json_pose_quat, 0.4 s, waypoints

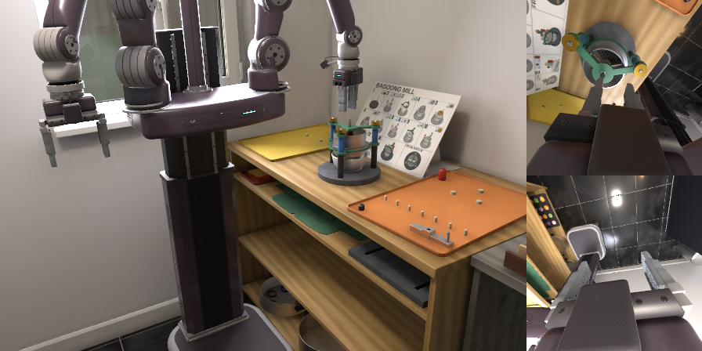R 273 -390 300, 0 0 -100, 0 -100 0, 94. L 101 455 253, -1 0 -100, 23 -97 0, 40. Base. Camera 1229 -448 572, -83 42 -36, 47 88 -5
{"right": {"position": [0.273, -0.390, 0.300], "rotation": [0.000, -1.000, 0.000, 0.000], "gripper": 0.094}, "left": {"position": [0.101, 0.455, 0.253], "rotation": [0.001, -0.993, -0.118, 0.006], "gripper": 0.040}, "base": [0.000, 0.000, 0.000]}

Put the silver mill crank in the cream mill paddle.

{"right": {"position": [0.274, -0.390, 0.300], "rotation": [0.001, -1.000, 0.000, 0.001]}, "left": {"position": [0.238, 0.427, 0.199], "rotation": [0.002, -0.996, -0.092, 0.000]}}
